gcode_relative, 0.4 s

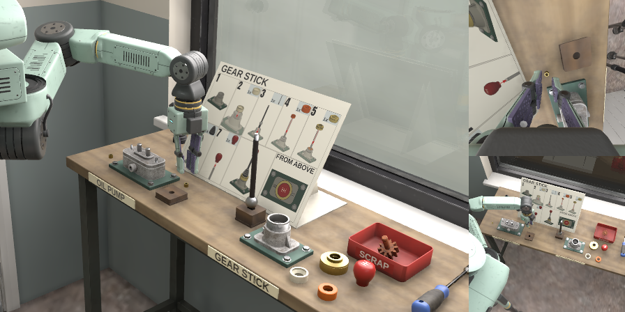R 623 -13 59, 0 0 -100, -100 9 0, 18. Base. Camera -100 -1219 700, 53 75 -40, 82 -56 5

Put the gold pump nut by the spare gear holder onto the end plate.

G91 G1 X0.1 Y0.0 Z-13.1
